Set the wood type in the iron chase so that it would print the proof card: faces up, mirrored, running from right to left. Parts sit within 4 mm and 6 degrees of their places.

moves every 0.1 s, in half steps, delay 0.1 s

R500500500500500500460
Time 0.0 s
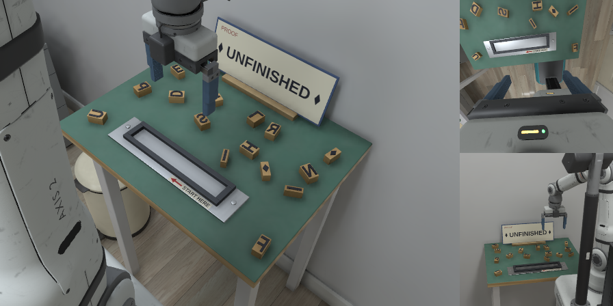C548 R487615386500600500576500435110e467513306

R506504502500496500460
R516512506500492500460
R536526514500484500460
R556542522500474500464
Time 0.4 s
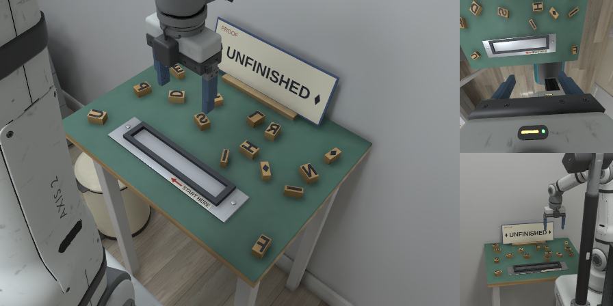C548 R489617387500600500578500438086e468513308

R578558529500462500500
R594570533500454500500
R604576537500450498500
R608576539500448498500
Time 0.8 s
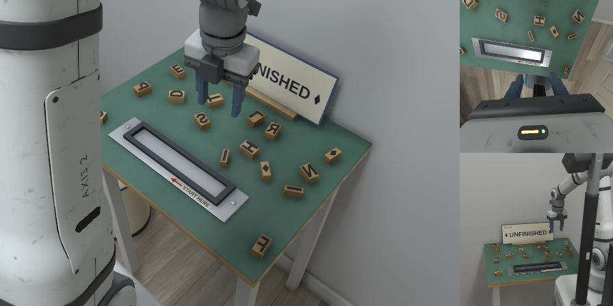C548 R505628393499600499592501461054e475516320

R606576539502448498500
R606578539502448500500
R606578539500448498500
R606578539500448498500
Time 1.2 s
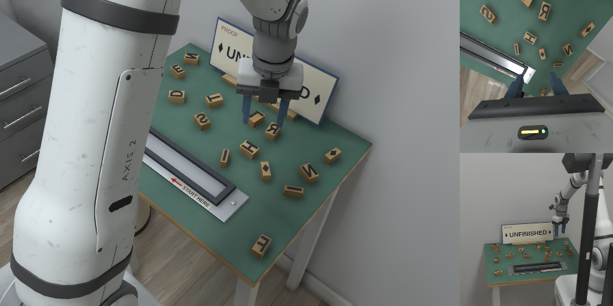C548 R526644400499600500600501496054e488525337

R606576539500448498500
R606576537502448498500
R606576539502448498500
R604578539502448498500
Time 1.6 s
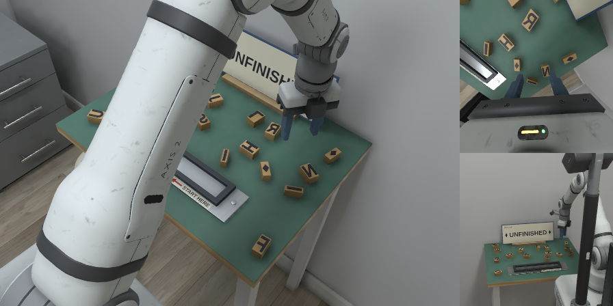C548 R548660408500600500595501532054e504538350

R594570535500452498500
R580558529500460500500
R558540522500472500500
R538526514502482498500
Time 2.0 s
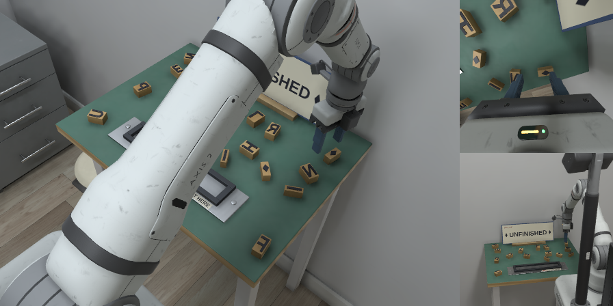C548 R565673414499600499581501559054e517555359

R520514508502490498500
R508506502
R500504500
hold
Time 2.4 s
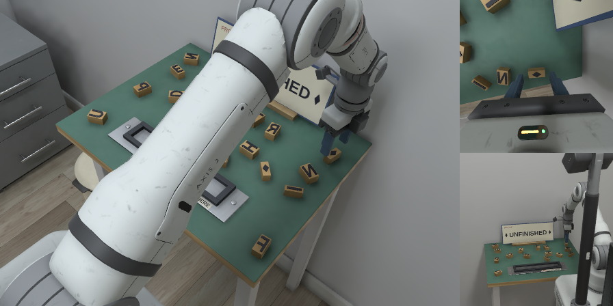C548 R569676416500600500577500564054e521560360

hold
R500500500
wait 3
R500510500
R502522500
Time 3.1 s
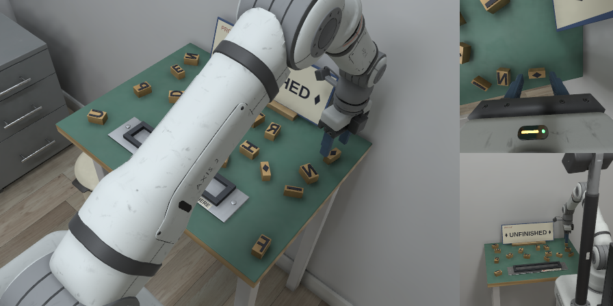C548 R569677416500600500577500564054e521561361

R502530500
R502526500500500500489
R500518500
R500510500
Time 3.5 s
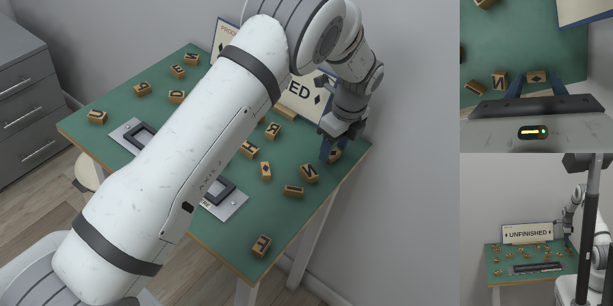C548 R569682416500600500577500564051e522564362

R500504500
hold
R498500500500500500487
hold
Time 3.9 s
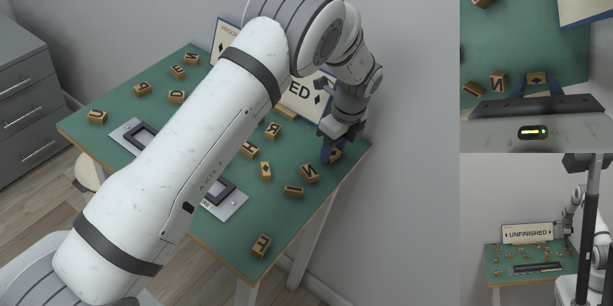C548 R569683416500600500577500564040e523565362

hold
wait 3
R500482500
R498466498
R490452494
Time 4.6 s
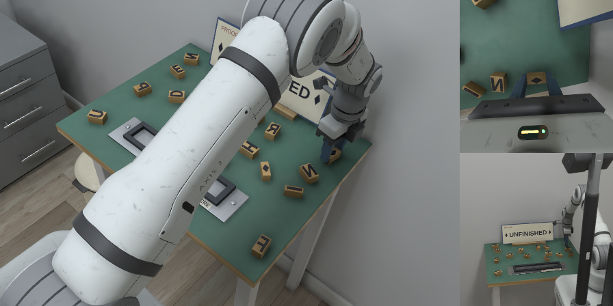C548 R569682416500600500577500564039e522564362

R474456488500498500500
R452464482500496500500
R428478473500494500500
R406490463500492500500
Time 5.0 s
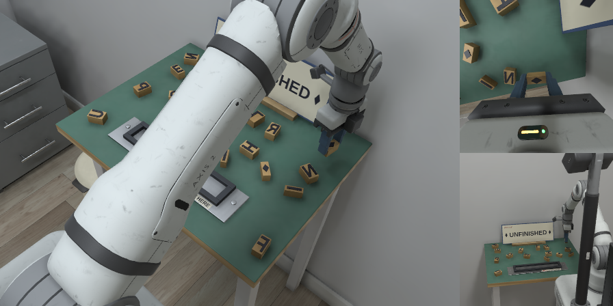C548 R564674414500600500576500565039e518556359

R392496457500492500500
R386500453498492500500
R384500455498490502500
R384500455500490502500
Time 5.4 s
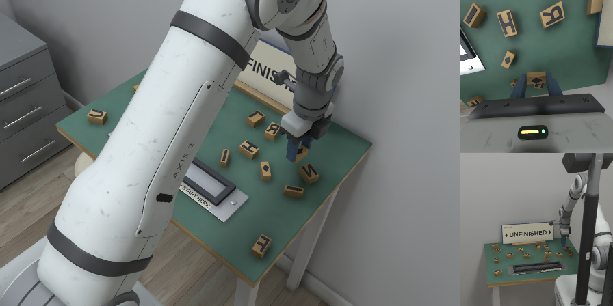C548 R544672406501600500572499569039e507544355

R384500455500490502500
R382500453500490500500
R386500455500490500500
R402502461500492502500
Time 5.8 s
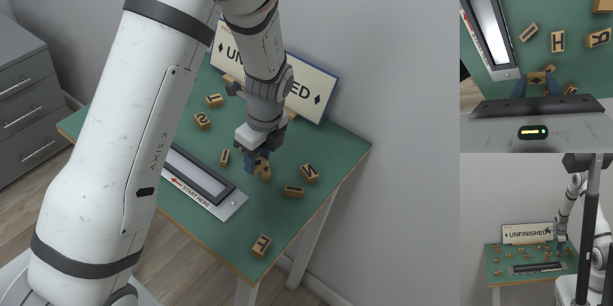C548 R520672397500600500567500574039e496536352

R422504467498494502500
R446508480
R466512488500498500500
R486514494
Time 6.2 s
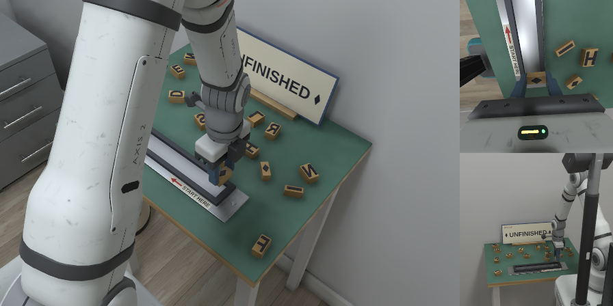C548 R504673390500600500564500577039e487532351

R496514498
R500512500
hold
R500502500
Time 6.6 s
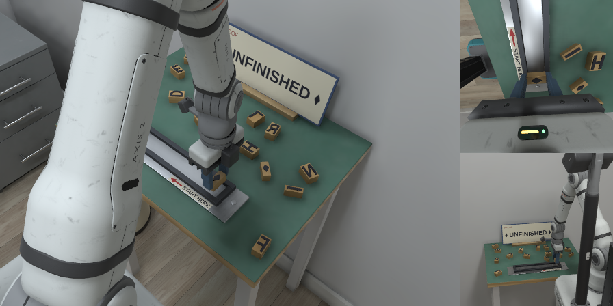C548 R502676389500600500564500577039e487533352

R500500500
hold
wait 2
R502504498
R504508496
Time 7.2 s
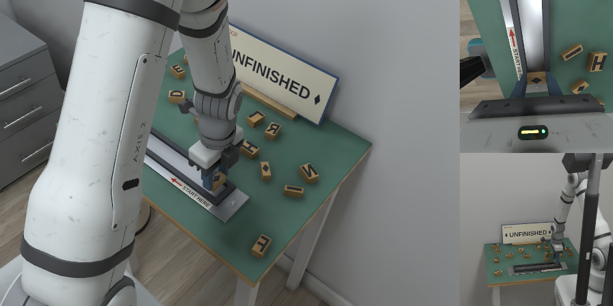C548 R502676389500600500564500577039e487533353

R506508496
R504506498
R502510498
R500514498
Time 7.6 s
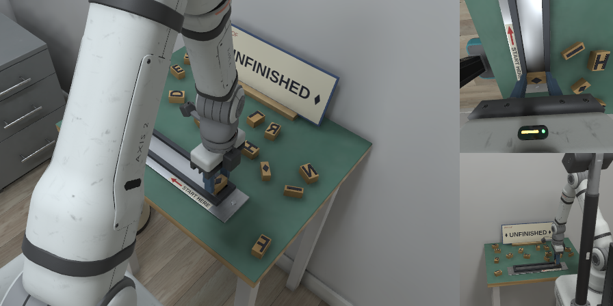C548 R503678388500600500563500577039e488534354

R500516498
R502514498
R502510498
hold
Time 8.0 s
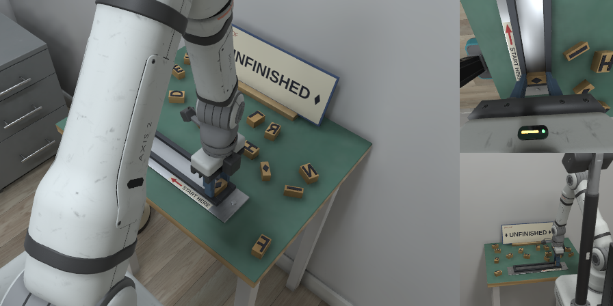C548 R503681388500600500563500577039e489536356

R502500498
hold
R502500500
hold
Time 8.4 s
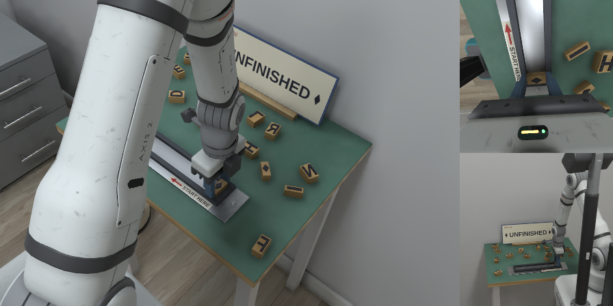C548 R503681388500600500563500577039e490536356

hold
R502500498500500500515
hold
hold
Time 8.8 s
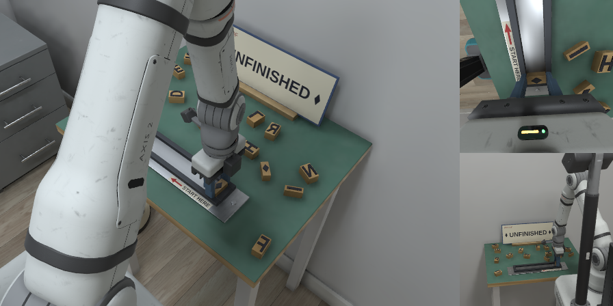C548 R503681388500600500563500577039e490536356

hold
hold
hold
hold
hold
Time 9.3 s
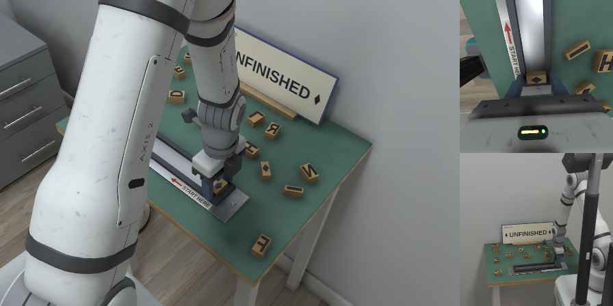C548 R503681388500600500563500577054e490536356

R498486500
R498470502500498500500
R488462508500492500500
R476466516500482500500
R452476532500464500500
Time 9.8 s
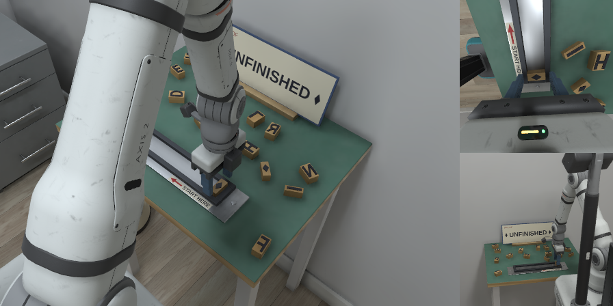C548 R503677388500600500562500579054e488534353

R432484545500448500500
R409492561500432500500
R395498571500422500500
R387500575500416500500
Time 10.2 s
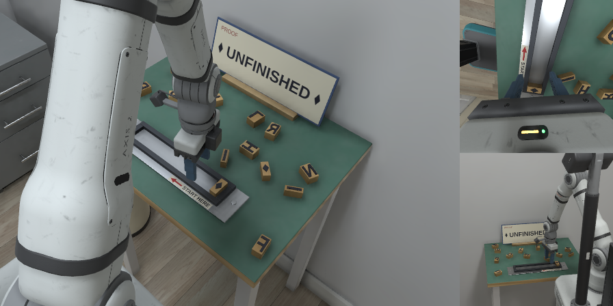C548 R490673397500600500532500595054e479533354

R387500575500416500500
R387500575500416500500
R389500575500414502500
R387500575500414502500
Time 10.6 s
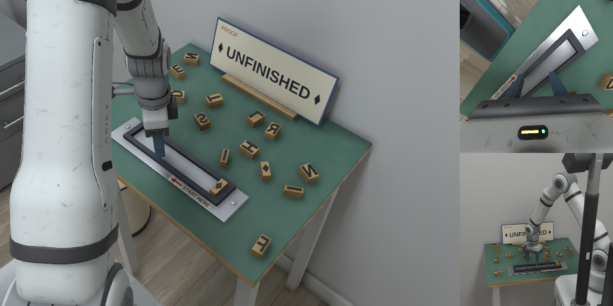C548 R468673412501600500475501597054e466537361

R389498575502416502500
R387498575502416500500
R391500573500418500500
R405502563500428500500
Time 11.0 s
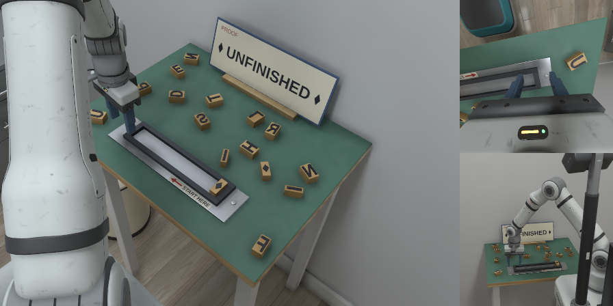C548 R445673427501600500424500565054e454544368

R426506551500442502500
R450510534502460502500
R470516522502476502500
R486514510
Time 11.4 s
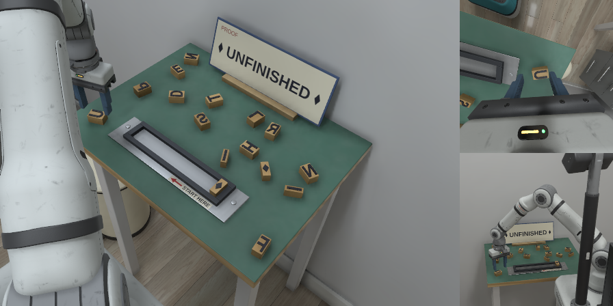C548 R429674438500600500404500528054e445552373

R496510502500496500500
R500504500500500500500
hold
hold
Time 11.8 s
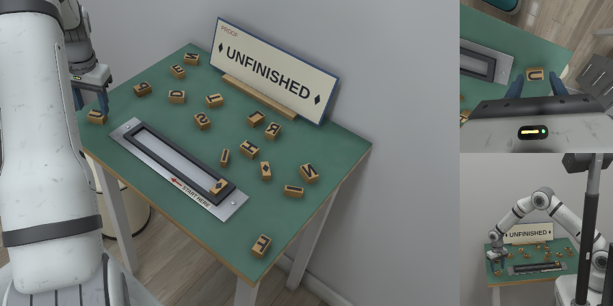C548 R428677440500600500403500523054e444554374

hold
hold
R502506500
R506512502
R508514504
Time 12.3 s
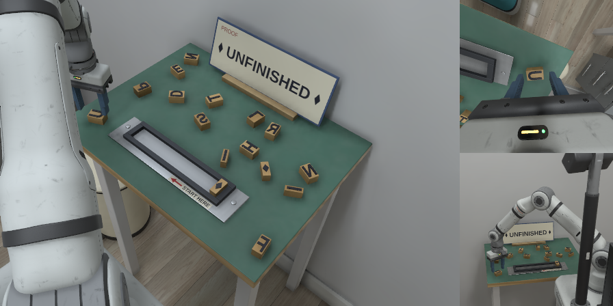C548 R428677440500600500403500524054e444554375

R506514506
R502518502
R500522500500500500489
R500516500
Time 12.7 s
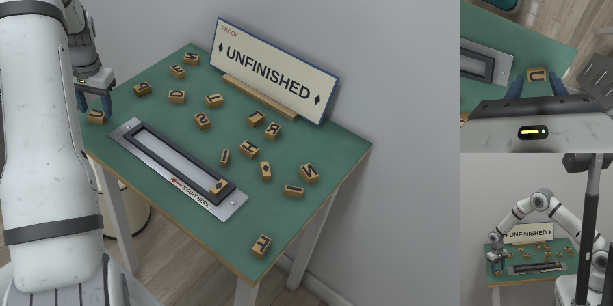C548 R429680440500600500403500524054e445556376

R500510500
hold
hold
R500500500500502500487
